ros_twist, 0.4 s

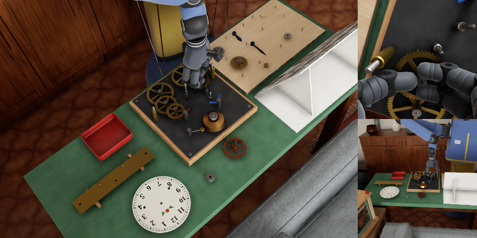R 624 -195 874, -1 0 -100, 60 -80 0, 0, tips 0 -12 158, 15 9 160, -15 9 160. Camera 1396 -490 1929, -52 13 -84, 39 91 -10

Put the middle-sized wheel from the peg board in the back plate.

twist: {linear: {x: 0.000, y: -0.001, z: -0.006}, angular: {x: 0.00, y: 0.00, z: 0.00}}
gripper: {position: 0.000}
thumb: {thumb_x: 0.000, thumb_y: 0.000, thumb_z: 0.000}
index: {index_x: 0.000, index_y: 0.000, index_z: 0.000}
middle: {middle_x: 0.000, middle_y: 0.000, middle_z: 0.000}
